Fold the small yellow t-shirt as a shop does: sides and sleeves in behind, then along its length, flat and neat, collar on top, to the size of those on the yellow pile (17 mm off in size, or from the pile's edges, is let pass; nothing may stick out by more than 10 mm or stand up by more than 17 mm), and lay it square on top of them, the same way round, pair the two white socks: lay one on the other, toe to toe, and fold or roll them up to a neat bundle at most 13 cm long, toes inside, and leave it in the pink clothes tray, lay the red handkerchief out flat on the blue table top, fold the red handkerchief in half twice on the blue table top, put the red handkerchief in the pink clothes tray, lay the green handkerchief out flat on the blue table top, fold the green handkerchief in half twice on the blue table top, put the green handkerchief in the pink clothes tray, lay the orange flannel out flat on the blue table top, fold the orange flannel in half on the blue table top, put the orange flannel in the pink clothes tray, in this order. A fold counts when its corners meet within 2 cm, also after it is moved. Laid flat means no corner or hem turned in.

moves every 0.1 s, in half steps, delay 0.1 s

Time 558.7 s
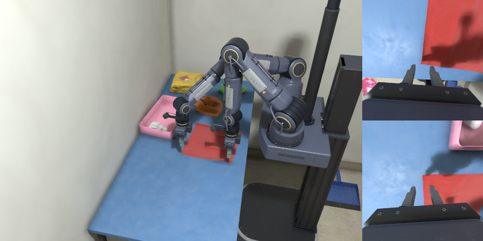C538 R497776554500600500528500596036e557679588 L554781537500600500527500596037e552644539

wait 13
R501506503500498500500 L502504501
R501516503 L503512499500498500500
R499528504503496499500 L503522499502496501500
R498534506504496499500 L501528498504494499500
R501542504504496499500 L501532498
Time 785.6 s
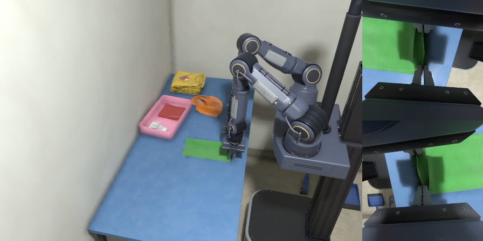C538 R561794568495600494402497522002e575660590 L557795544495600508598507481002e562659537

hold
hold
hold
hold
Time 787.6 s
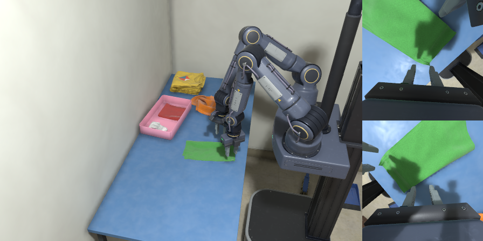C538 R542781575500600499426501568035e578656602 L556784540499600501589500547035e567648531

R443496493503532499500 L499498497498468499500
R446496492503532499500 L499498496498468499500
R449498489502532501500 L497498495500470500500
R451498488502532501500 L499500497500470500500
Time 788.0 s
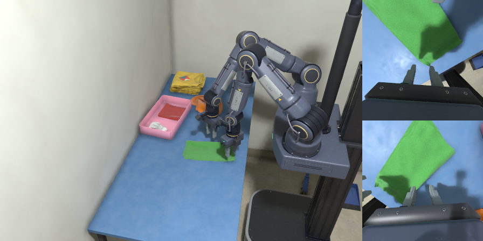C538 R532781574500600500442500581035e575661598 L556784540500600500577500563035e568648532

R456500485500530500500 L499500497501470498500
R458500482500530500500 L498500499499472497500
R457504477500530500500 L498500499498472499500
R456504473499530502500 L501500498500472500500
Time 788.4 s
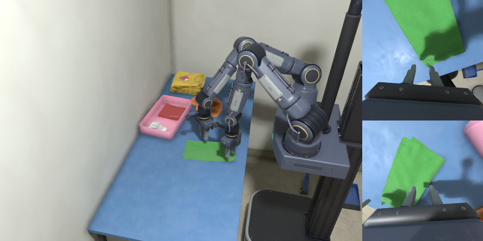C538 R522781570501600501462500592035e572667593 L555784539501600500562500579035e568648533

R457504471499530502500 L501500498500472500500
R458504467501530503500 L499500497498474499500
R460506463502530501500 L498502499499474497500
R458508461500530500500 L500502500501472498500
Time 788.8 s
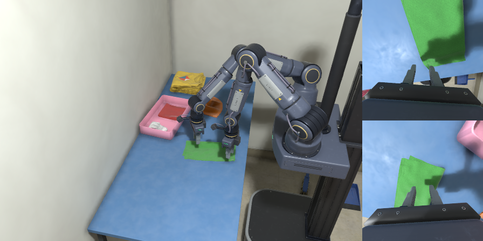C538 R513782563501600501483499599035e569674586 L554784539502600499545500589035e568649534

R459510459499530502500 L500502500500472500500
R460510455499530502500 L500502500500472500500
R464510456500528500500 L500502500500474500500
R468510458500526500500 L498502499498476499500
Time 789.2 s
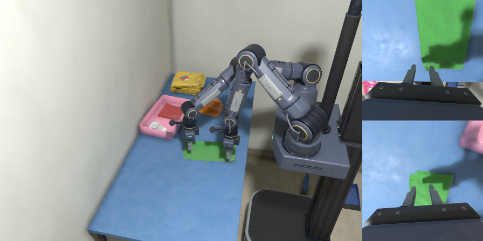C538 R504785554501600501505499600035e567687577 L554785539502600500526499597035e568649534

R477508467499520502500 L500502500498482499500
R486506478499514502500 L502502501500488500500
R493502489
L503498499500498500500
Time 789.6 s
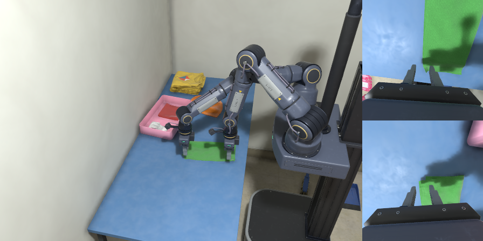C538 R500786549501600501516499599035e567695573 L554785539503600500516500599035e568650535

hold
L502498501
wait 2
L502500501
R504498501
hold
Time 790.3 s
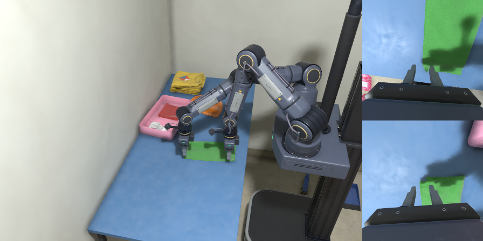C538 R500786549500600501516499599035e567695573 L554785539503600500516500599035e568650535

hold
hold
R504500499 L506502500
R506502496502500501500 L510506501
R506506494 L514512503503500499500
